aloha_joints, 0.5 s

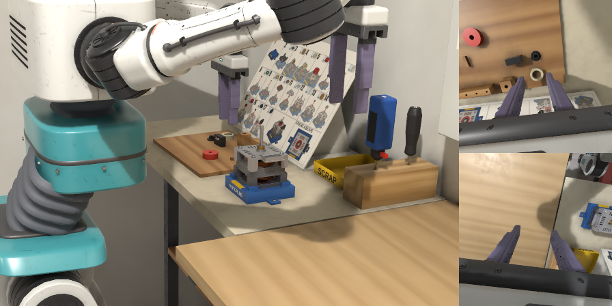R joints 123 52 -102 99 -68 101 -133, 438 -273 268, 0 0 -100, 0 100 0, 64. L joints 92 57 -97 88 -88 84 -149, 503 355 68, 0 -1 -100, 0 100 -1, 45. Torso joints 329. Base. Camera -267 -1302 575, 40 86 -31, 91 -42 2
[1.603, 0.996, -1.700, 1.528, -1.542, 1.467, -2.607, 0.35, 2.141, 0.916, -1.773, 1.734, -1.189, 1.763, -2.319, 0.50, 0.329, 0.000, 0.000, 0.000]

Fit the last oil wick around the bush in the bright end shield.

[1.576, 0.994, -1.708, 1.522, -1.562, 1.435, -2.608, 0.35, 2.141, 0.915, -1.773, 1.734, -1.189, 1.764, -2.319, 0.50, 0.329, 0.000, 0.000, 0.000]
